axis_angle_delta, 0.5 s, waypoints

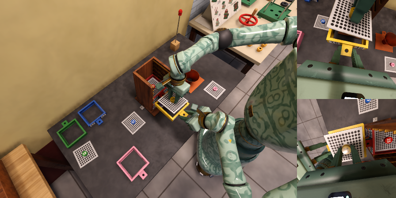R 523 22 244, -3 17 -99, 82 -57 -12, 26. L 454 72 189, 53 -38 -76, -58 -81 1, 31. Base. Camera 564 385 895, 10 -46 -88, -98 -19 -1

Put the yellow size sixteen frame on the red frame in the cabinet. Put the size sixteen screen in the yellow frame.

right position: 0.1 -0.2 -2.6; gripper: 1.3
left position: 0.0 0.0 0.0; rotation: -0.45 -0.89 0.03 0.1; gripper: 1.6
base: 0.0 0.0 0.0
